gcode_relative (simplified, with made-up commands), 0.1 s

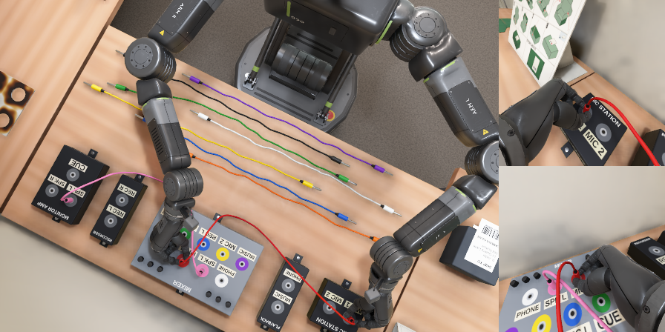R 763 -37 63, 41 58 -71, 82 -58 0, 2, tips 19 34 124, 16 57 125, 7 45 63, -10 43 56, -22 42 51. L 698 414 64, 59 -33 -74, -42 -90 7, 2, tips 18 -35 124, 16 -58 125, 7 -45 63, -11 -43 56, -22 -42 51. Base. Camera 584 55 1150, -10 -4 -99, -45 89 1

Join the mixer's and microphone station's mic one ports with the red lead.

T1 G91 G1 X1.1 Y0.1 Z1.4 A0.0 B0.0 C0.0 S3.4
T1 M100 (thumb) 0.0 -1.3 -0.2
T1 M100 (index) -0.6 1.3 0.0
T2 G91 G1 X1.1 Y0.3 Z1.3 A0.0 B0.0 C0.0 S2.6
T2 M100 (thumb) 0.1 1.7 -0.1
T2 M100 (index) 0.0 -1.1 -0.1
